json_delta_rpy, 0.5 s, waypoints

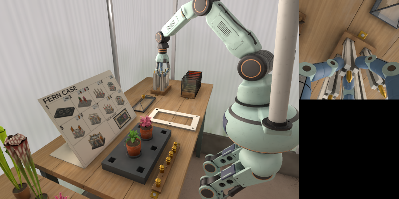R 494 -244 153, 1 0 -100, 100 -1 1, 21, tips 0 -17 146, 17 9 146, -17 9 146. Base. Camera 99 879 504, 37 -83 -42, -92 -40 -2

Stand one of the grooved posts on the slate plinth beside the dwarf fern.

{"arm": {"position": {"x": -0.6, "y": -0.5, "z": 34.2}, "grip": 0.05, "thumb": {"thumb_x": 0.0, "thumb_y": 3.4, "thumb_z": -1.3}, "index": {"index_x": -6.2, "index_y": -2.8, "index_z": -2.3}, "middle": {"middle_x": 6.2, "middle_y": -2.8, "middle_z": -2.3}}, "base": {"forward": -0.1, "left": 0.0, "turn_left": 0.0}}
